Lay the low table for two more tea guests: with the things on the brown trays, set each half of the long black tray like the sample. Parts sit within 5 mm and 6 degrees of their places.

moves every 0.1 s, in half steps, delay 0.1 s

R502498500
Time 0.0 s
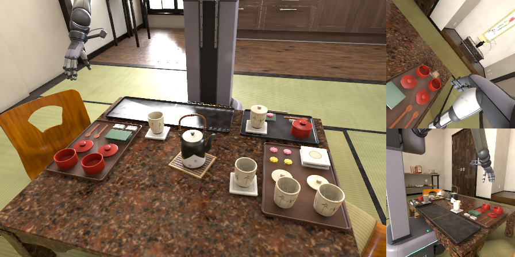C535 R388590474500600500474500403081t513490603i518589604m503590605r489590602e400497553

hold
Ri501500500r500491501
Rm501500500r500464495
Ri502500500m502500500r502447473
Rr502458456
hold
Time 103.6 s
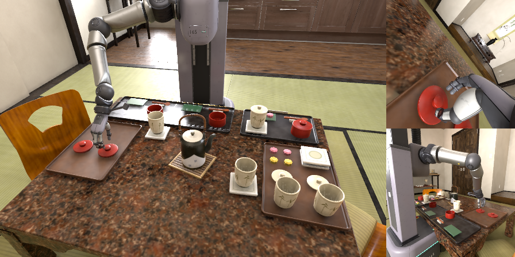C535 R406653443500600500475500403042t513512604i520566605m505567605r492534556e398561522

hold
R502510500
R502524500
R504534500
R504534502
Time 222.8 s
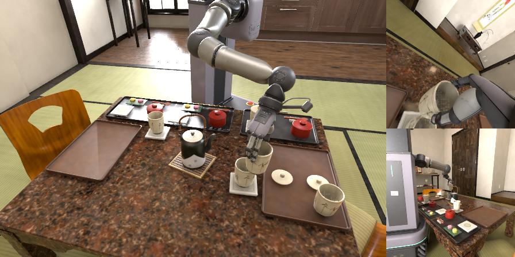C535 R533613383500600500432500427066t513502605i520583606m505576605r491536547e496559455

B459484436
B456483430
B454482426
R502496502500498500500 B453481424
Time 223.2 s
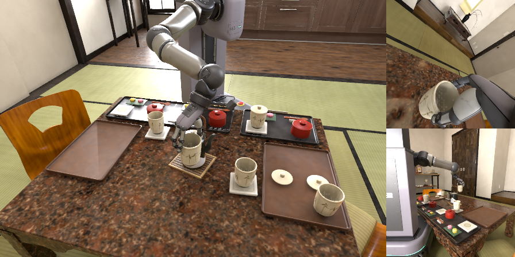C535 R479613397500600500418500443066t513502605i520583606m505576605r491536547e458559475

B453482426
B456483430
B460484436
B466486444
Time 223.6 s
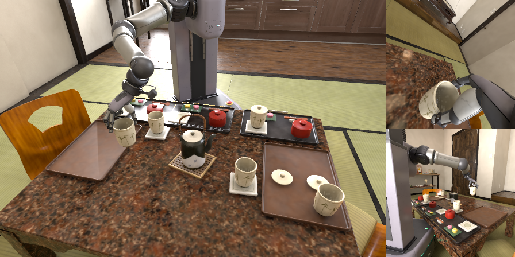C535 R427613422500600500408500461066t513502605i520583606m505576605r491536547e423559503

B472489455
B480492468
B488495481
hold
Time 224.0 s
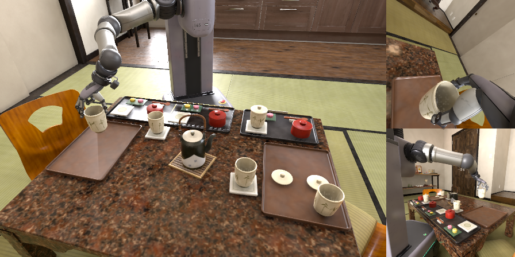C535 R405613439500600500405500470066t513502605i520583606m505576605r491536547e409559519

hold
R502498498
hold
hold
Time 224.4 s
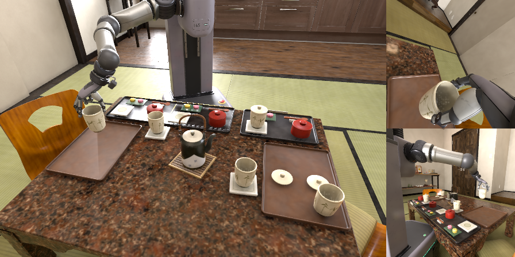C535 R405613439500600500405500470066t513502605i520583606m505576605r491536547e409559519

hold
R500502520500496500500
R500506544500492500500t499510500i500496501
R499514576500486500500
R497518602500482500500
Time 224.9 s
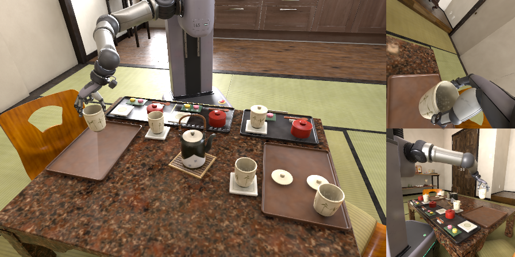C535 R405614442500600500405500468066t513501605i520583606m505576605r491536547e406556524

R497524622500480500500
R496526634500478500500
R497528638500476498500
R499528641502474498500
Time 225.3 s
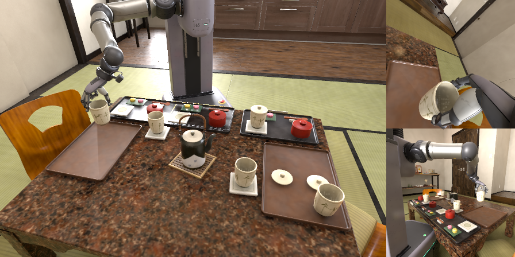C535 R403618461499600499410499457066t512501604i520582607m505576605r491536547e398544539

R499530641502474498500e491410577
R499530641502476498500t501511500i499498500m500493499e500412568
R497532638502478500500
R497532636500478500500
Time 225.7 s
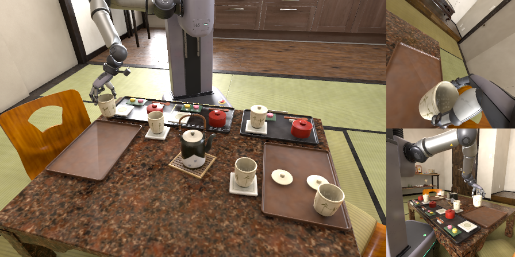C535 R403624486500600500417499444066t512500604i520582606m505575605r491536547e397531551

R497534636500480500500
R499536637500480498500
R500538633502480498500
R498538626502482498500
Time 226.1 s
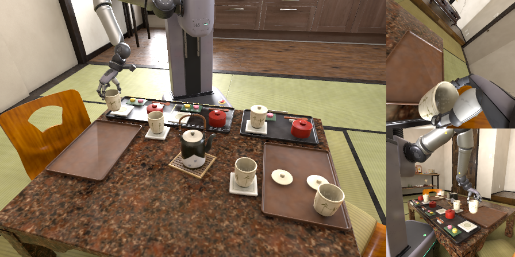C535 R402629504499600499423499436066t512500604i519582607m505575605r491536547e398524558

R500534604502484500500e502492520
R501530578500488500500
R502524548
R500516526
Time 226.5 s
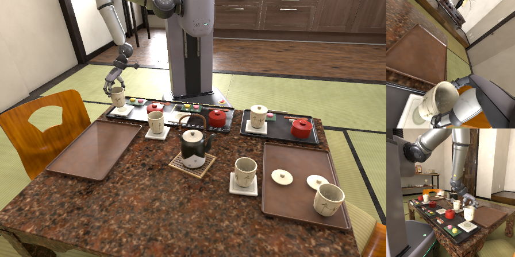C535 R401635521500600500429500430066t512500604i519582607m505575605r491536547e398523561

R501508510502498500500
hold
hold
hold
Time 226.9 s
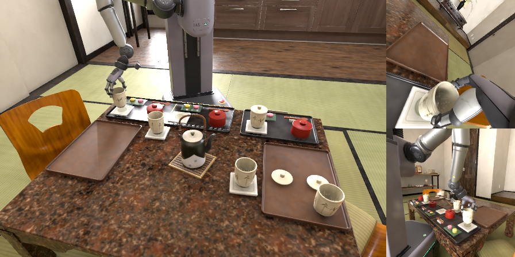C535 R401637523500600500430500429066t512500604i519582607m505575605r491536547e398524561

R500498500
hold
R500506500
R498522498
R498530498
R498528498t502512501i499499500
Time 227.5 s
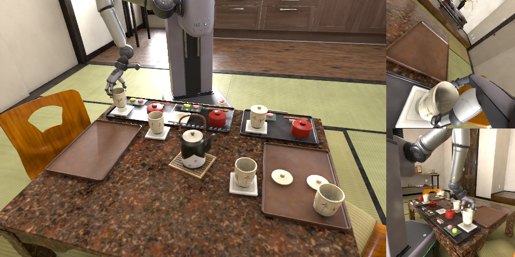C535 R401639523500600500430500429066t512500604i519582607m505575605r491536547e397527559

R500520498
hold
hold
hold
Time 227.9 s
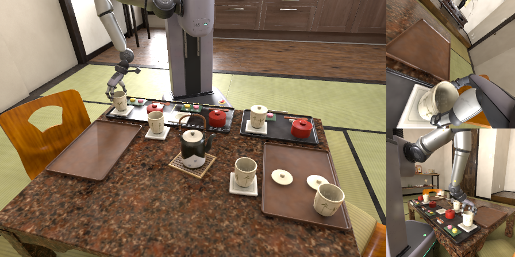C535 R401642523500600500430500429066t513500604i519582607m505575605r491536547e396529558

hold
Rt500506501m500497500
Rt500501500i500501500m500500501
Rt500499500i500502500m500502500
Rt500498500m500503500
Rt500496500m500504499
Rt500492499i500503499m500511500r500499502
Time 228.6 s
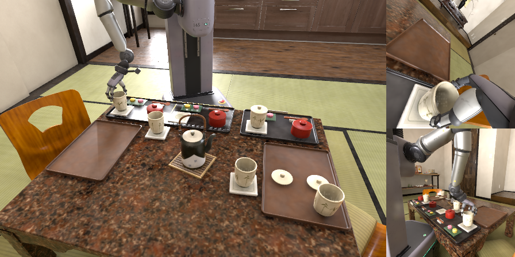C535 R401642522500600500430500429071t513497604i519582606m505577605r491536547e396529558

Rt500493499i501505499m500510500r500499504
Rt500496499i501506498r500499504
Rt500500501r500499505
Ri501503499r500499504
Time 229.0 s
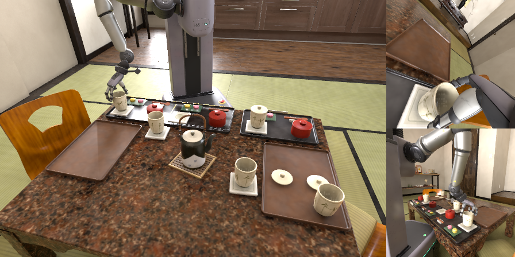C535 R401642522500600500430500429081t513490603i519587605m505588605r491534552e396529558

hold
Ri501500500r500500502
Ri500499500
hold
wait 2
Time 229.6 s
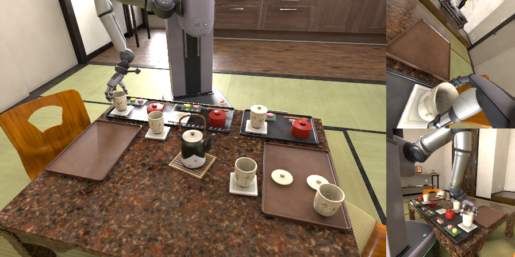C535 R401642522500600500430500429081t513491604i520588604m505588605r491534555e396529558

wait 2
R502484500
R502456500
R503438486
R510438461
R515448427
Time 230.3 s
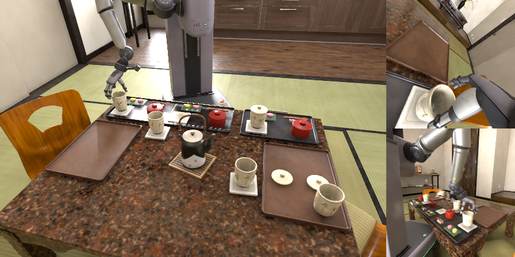C535 R401636522500600500430500429081t513491604i520588604m505588605r491534555e398523562

R519458399500498500500
R523462378e498508462
R526466368e494520453
R529468364500496500500e492532451
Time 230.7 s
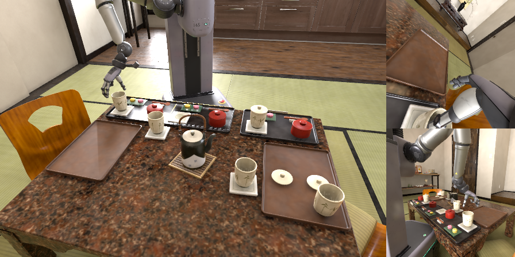C535 R404629506500600500430500428081t513491604i520588604m505588605r491534555e398523557

R529472362e493544447
R529474362498496500500
R529474360498496500500
R529474360498496500500
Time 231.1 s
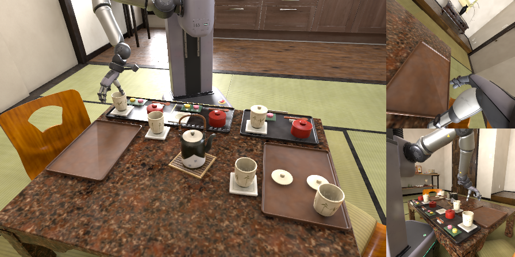C535 R408625484500600500432500427081t513491604i520588604m505588605r491534555e397531548

R529474360500494500500
R529476362500492500500
R529476362500492500500
R529476362498492500500
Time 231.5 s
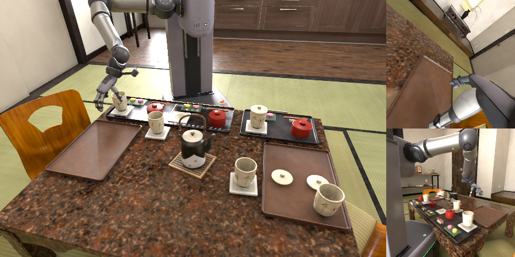C535 R413621461500600500434500425081t513491604i520588604m505588605r491534555e398544538

R529476362498490500500
R529478362498490500500
R529478364500490500500
R526478374500490500500
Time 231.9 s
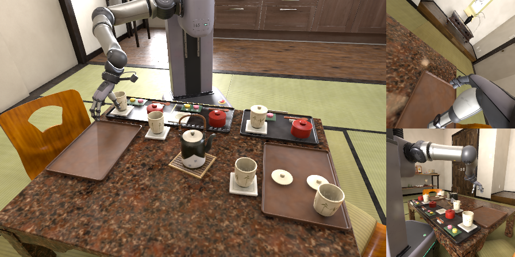C535 R417618439500600500438500422081t513491604i520588604m505588605r491534555e405557525

R522480394
R517484423498494502500
R510490455
hold
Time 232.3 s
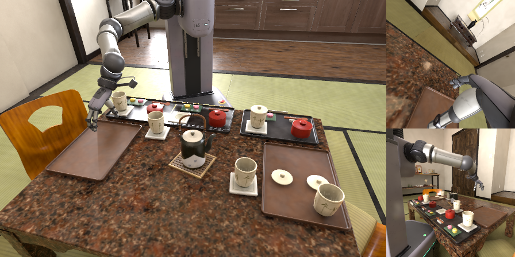C535 R420615423501600501441501419081t513491604i520588604m505588605r491534555e414562514

hold
hold
hold
B501501501
B507504510
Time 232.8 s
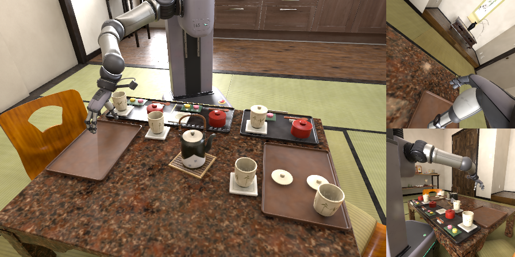C535 R421615421500600500442500419081t513491604i520588604m505588605r491534555e415562514

B518512527
B529520544
B537526556
B539527560
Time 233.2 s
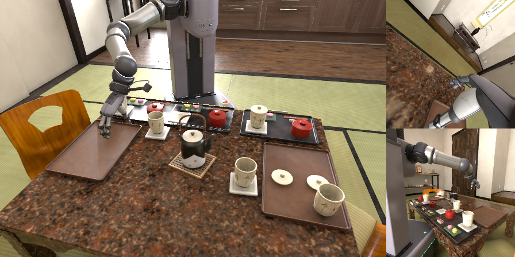C535 R445615408500600500450500414081t513491604i520588604m505588605r491534555e434562496

B537526557
B530521546
B519514530
B507505513
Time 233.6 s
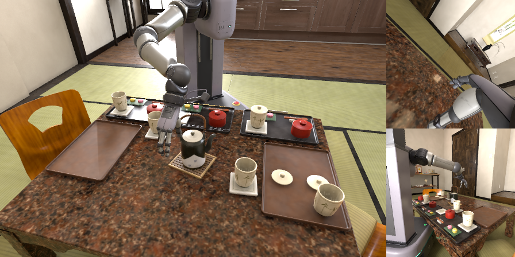C535 R488615390500600500464500407081t513491604i520588604m505588605r491534555e460562478

R496496504 B501500503
B500499501
hold
B501501501
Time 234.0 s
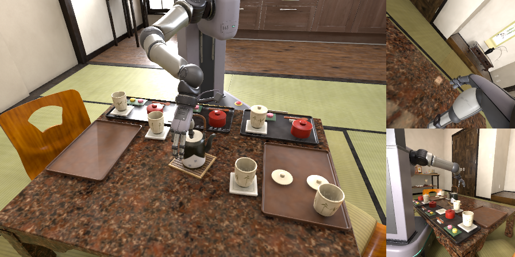C535 R491615390500600500465500406081t513491604i520588604m505588605r491534555e461562477

B502501501
B503501503
B504501505
B505501506
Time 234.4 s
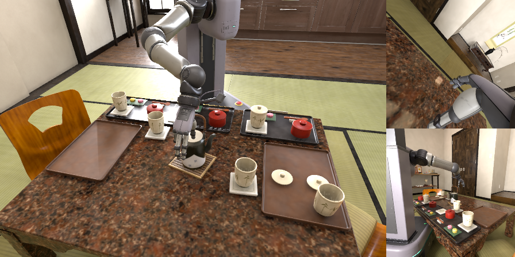C535 R493615389500600500465500406081t513491604i520588604m505588605r491534555e463562476

B505502507
B506502508
B507502509
B508502510
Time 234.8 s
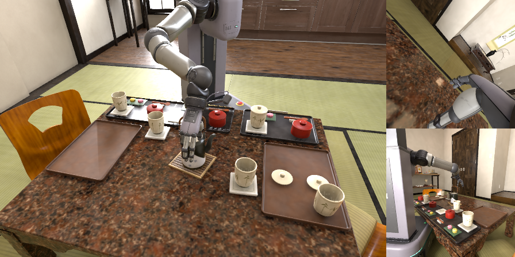C535 R499615387500600500468500405081t513491604i520588604m505588605r491534555e467562473

B508503511
B508503512
B509503513
B510503513
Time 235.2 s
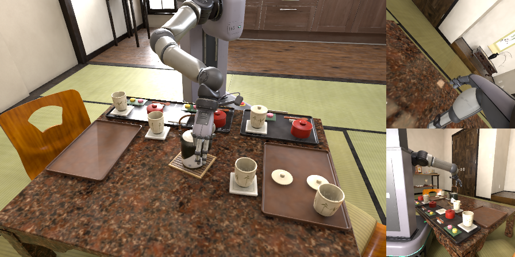C535 R508615383500600500471500404081t513491604i520588604m505588605r491534555e473562468

B510503513
B510503514
B510504514
B510504514
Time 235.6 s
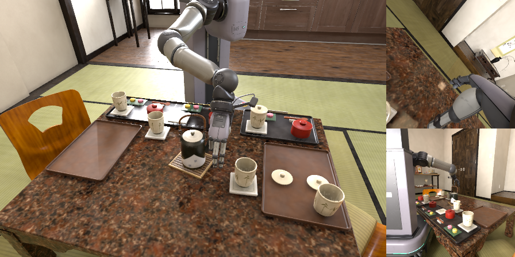C535 R519615380500600500475500403081t513491604i520588604m505588605r491534555e481562463

B510503514
B510503514
B510503513
B510503512
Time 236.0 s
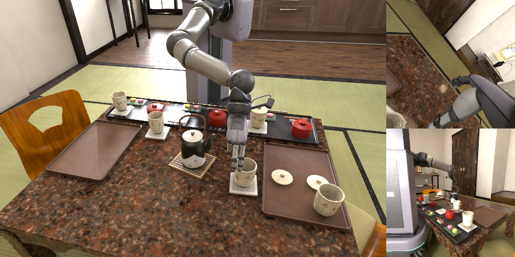C535 R532615377500600500479500402081t513491604i520588604m505588605r491534555e489562459

B509503512
B508503511
B507502510
B507502509
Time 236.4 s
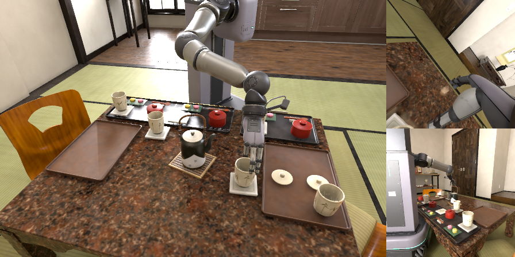C535 R541615374500600500483500402081t513491604i520588604m505588605r491534555e496562455

B506502508
B505502507
B504501506
B504501505
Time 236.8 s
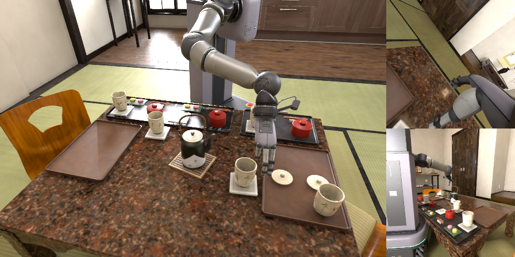C535 R547615373500600500485500401081t513491604i520588604m505588605r491534555e500562453

B503501503
B501501502
hold
B501500501
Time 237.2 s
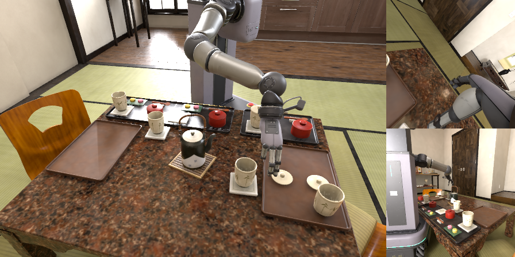C535 R549615373500600500485500401081t513491604i520588604m505588605r491534555e501562452

B502500502
B503500503
B503501504
B504502505
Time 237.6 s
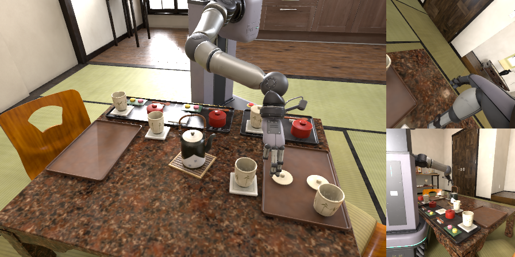C535 R552615372500600500486500401081t513491604i520588604m505588605r491534555e503562451

B504502506
B505501507
B505501507
B504501506
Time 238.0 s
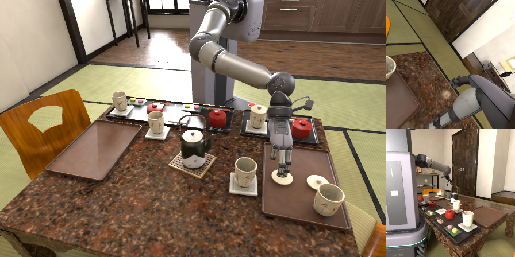C535 R556615372500600500488500401081t513491604i520588604m505588605r491534555e507562449

B504502505
B504501505
B503501504
B502501503
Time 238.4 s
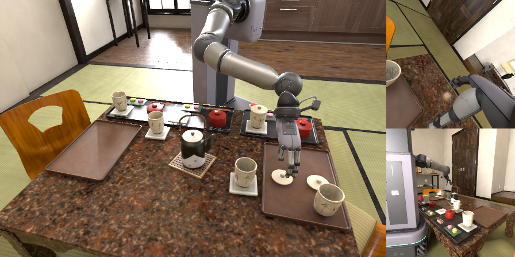C535 R561615371500600500490500401081t513491604i520588604m505588605r491534555e510562448

hold
hold
hold
R512486501i500501500m500501500
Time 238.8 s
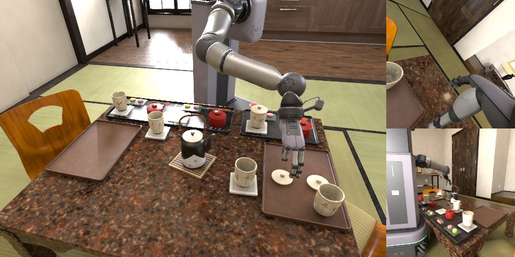C535 R562615371500600500490500401081t513491604i520588604m505588605r491534555e511562448

R528474499500498500500
R556466497500496500500
R583470494500494500500
R605484492500492500500
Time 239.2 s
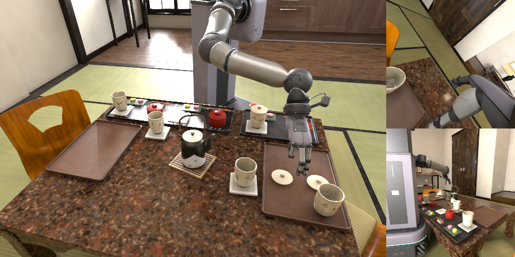C535 R571611370500600500492500400081t513491604i520589604m505589605r491534555e516562447

R617502493500490500500
R617520493500490500500
R609530494498490500500
R589532494498492500500
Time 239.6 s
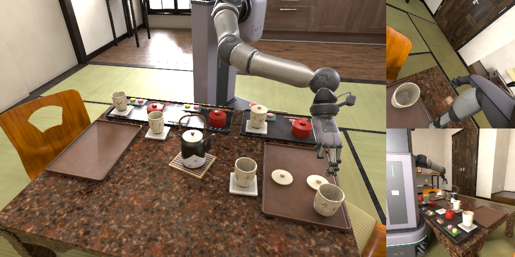C535 R587613369500600501497501400081t513491604i520589604m505589605r491534555e533564445

R565524496498492500500
R540516498
R524508498
R512504501500498500500
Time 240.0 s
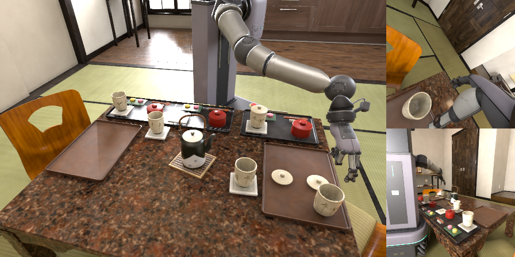C535 R596617368500600500500500400081t513491604i520589604m505589605r491534555e543564446

R506500501
hold
hold
hold
R500498502
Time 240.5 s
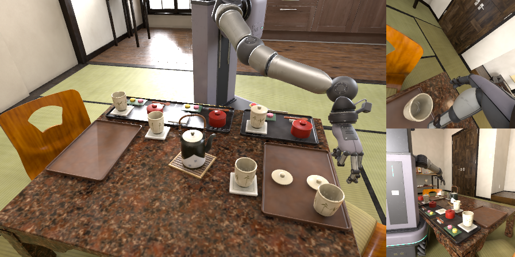C535 R596617368500600500501500400081t513491604i520589604m505589605r491534555e544564447

R500508502e500516502
R500522502e500532502
R500542502e502548502
R500558502e504556502
R500560502e504556502
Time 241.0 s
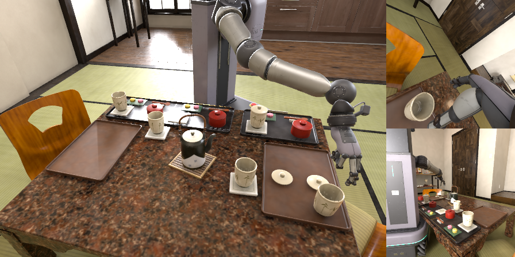C535 R596622368500600500501500400081t513491604i520589604m505589605r491534555e544570447

R500556502e502552500
R500550500e500552500
R500552500e500554500
R500550500e498556498
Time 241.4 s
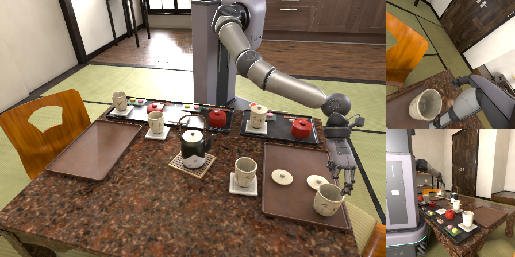C535 R597631368500600500501500400081t513491604i520589604m505589605r491534555e545579447

R500538502e496550498
hold
hold
hold
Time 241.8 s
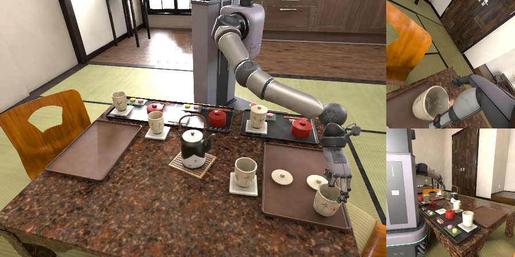C535 R596637368500600500501500400081t513491604i520589604m505589605r491534555e544585447

hold
R502514502
R502530502
R502542502
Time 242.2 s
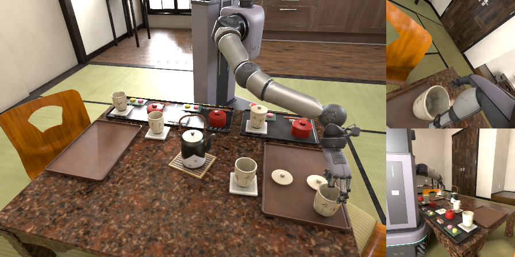C535 R597639368500600500501500400081t513491604i520589604m505589605r491534555e545586447

R500544502498500502500
R500536502
R502526502
hold
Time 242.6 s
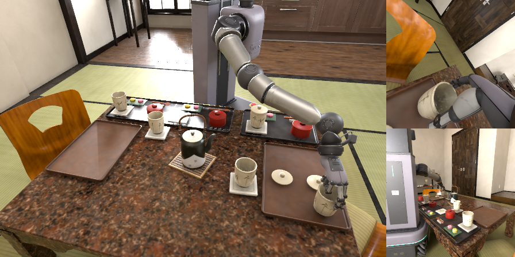C535 R597645369500600500501500400081t513491604i520589604m505589605r491534555e547588448

hold
hold
hold
Rt500507501i500494501m500496500
Rt500508501i500493501m500495500
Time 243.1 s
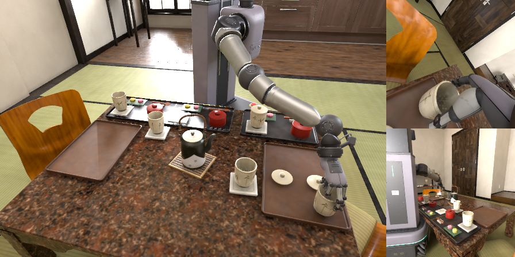C535 R597646369500600500501500400081t513492604i520587605m505588605r491534555e548588449

Ri500494500m500495500
Rt500504500i500495500m500495500
Rt500504500i500495500m500495500
Rt500504500i500494500m500495500
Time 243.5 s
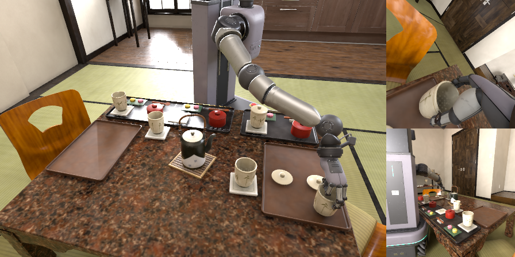C535 R597646369500600500501500400068t513500605i520579605m505581605r491534555e548588449

Rt500499500i500498500m500495500
Ri500501500m500495500
Ri500501500m500495500
Rt500505500i500497500m500499500
Rt500510501i500494501m500498500r500500498
